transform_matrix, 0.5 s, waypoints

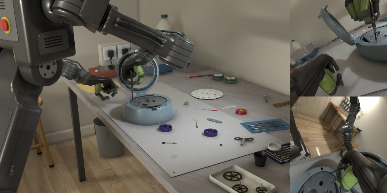R 412 -78 122, -1 8 -100, -20 98 8, 0, tips 18 35 106, 19 53 108, 6 45 62, -10 43 56, -22 42 51. L 450 78 26, 22 -29 -93, -91 29 -31, 3, tips 17 -34 107, 18 -60 107, 6 -43 74, -10 -40 66, -21 -39 59. Base. Camera -620 -997 554, 73 60 -33, 62 -78 -4
right matrix: -0.980 -0.196 -0.013 0.412 -0.197 0.977 0.079 -0.078 -0.003 0.080 -0.997 0.122; gripper: 0.000; thumb: 0.018 0.035 0.106; index: 0.019 0.053 0.108; middle: 0.006 0.045 0.062; ring: -0.010 0.043 0.056; little: -0.022 0.042 0.051
left matrix: -0.359 -0.906 0.223 0.450 -0.912 0.290 -0.292 0.078 0.200 -0.308 -0.930 0.026; gripper: 0.003; thumb: 0.017 -0.034 0.107; index: 0.018 -0.060 0.107; middle: 0.006 -0.043 0.074; ring: -0.010 -0.040 0.066; little: -0.021 -0.039 0.059
base: 0.000 0.000 0.000

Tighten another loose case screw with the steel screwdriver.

right matrix: -0.309 -0.947 -0.085 0.409 -0.951 0.307 0.035 -0.078 -0.007 0.092 -0.996 0.122; thumb: 0.019 0.047 0.100; index: 0.021 0.041 0.100; little: -0.021 0.042 0.050
left matrix: -0.359 -0.906 0.223 0.450 -0.911 0.290 -0.292 0.078 0.200 -0.308 -0.930 0.026; middle: 0.006 -0.043 0.073
